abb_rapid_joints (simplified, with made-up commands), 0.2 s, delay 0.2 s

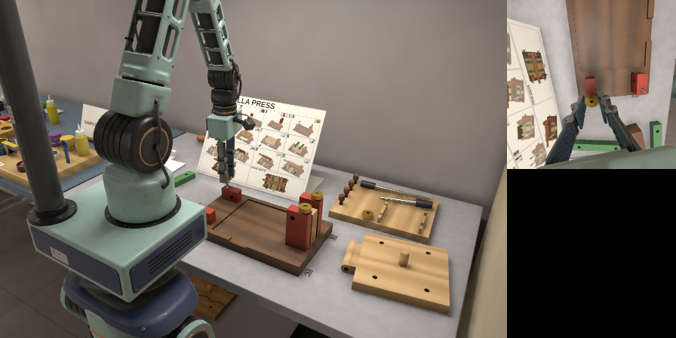R joints 1 22 11 129 -8 30 -84, 392 55 961, 0 0 -100, -98 -18 0, 27. Torso joints 431. Base. Camera -441 -556 1500, 75 47 -45, 53 -85 0
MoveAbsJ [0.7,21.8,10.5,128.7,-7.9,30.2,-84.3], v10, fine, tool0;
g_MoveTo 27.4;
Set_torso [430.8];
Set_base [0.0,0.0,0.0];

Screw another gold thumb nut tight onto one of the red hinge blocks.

MoveAbsJ [1.1,22.2,10.9,128.8,-7.7,29.7,-84.9], v10, fine, tool0;
g_MoveTo 0.0;
Set_base [0.0,-0.1,0.0];
